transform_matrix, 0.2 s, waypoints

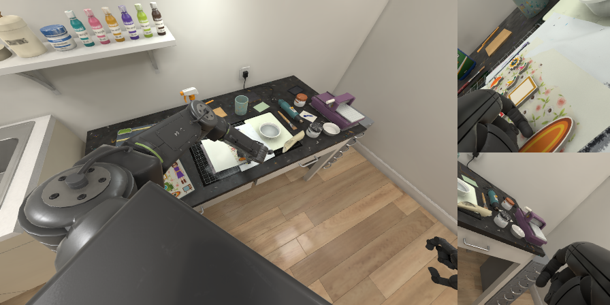R 378 -380 234, 28 9 -96, 91 28 30, 22, tips 14 15 90, 14 63 92, 6 37 62, -8 34 55, -18 33 50. L 546 197 9, 0 0 -100, -54 -84 0, 19, tips 13 -17 91, 14 -59 91, 6 -38 53, -9 -36 47, -18 -35 43. Base. Head 31 54. Camera 115 36 694, 49 30 -81, 52 -85 0
right matrix: -0.292 0.914 0.283 0.378 0.956 0.279 0.089 -0.380 0.002 0.296 -0.955 0.234; gripper: 0.022; thumb: 0.014 0.015 0.090; index: 0.014 0.063 0.092; middle: 0.006 0.037 0.062; ring: -0.008 0.034 0.055; little: -0.018 0.033 0.050
left matrix: 0.839 -0.544 -0.002 0.546 -0.544 -0.839 0.001 0.197 -0.002 0.000 -1.000 0.009; gripper: 0.019; thumb: 0.013 -0.017 0.091; index: 0.014 -0.059 0.091; middle: 0.006 -0.038 0.053; ring: -0.009 -0.036 0.047; little: -0.018 -0.035 0.043
base: 0.000 0.000 0.000
head: 0.549 0.950

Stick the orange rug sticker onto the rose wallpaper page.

right matrix: -0.292 0.914 0.282 0.378 0.956 0.279 0.087 -0.379 0.001 0.296 -0.955 0.234; gripper: 0.023
left matrix: 0.839 -0.544 -0.002 0.546 -0.544 -0.839 0.000 0.197 -0.002 0.001 -1.000 0.009; gripper: 0.022; thumb: 0.013 -0.016 0.091; index: 0.013 -0.063 0.092; middle: 0.006 -0.038 0.052; ring: -0.009 -0.035 0.047; little: -0.018 -0.034 0.043
head: 0.548 0.949
